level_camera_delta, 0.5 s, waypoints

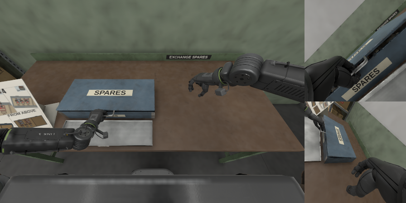R 193 393 326, 0 100 0, -64 0 76, 31, tips 13 17 104, 20 61 106, 5 61 105, -8 34 55, -18 33 50. L -267 578 302, 0 91 42, 0 42 -91, 0, tips 14 -40 102, 20 -46 106, 4 -36 102, -8 -35 50, -18 -34 45. Base. Head 0 55. Camera 656, 0 82 57, 100 0 0

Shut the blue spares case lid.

R500499500t500500500i500500500m500500500r500500500l501500499 L500512500t498501500i500502499m500496502r500499499l501499499 B500500500
